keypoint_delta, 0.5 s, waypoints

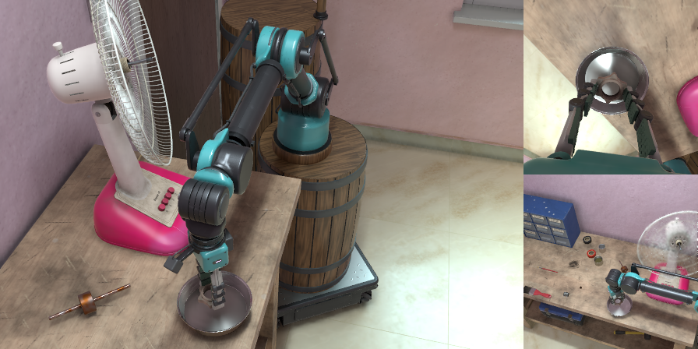R -97 969 740, 0 100 1, -47 -1 88, 49. Camera 1937, 0 66 75, 100 -1 0

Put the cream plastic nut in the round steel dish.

R505532509495501509504501492
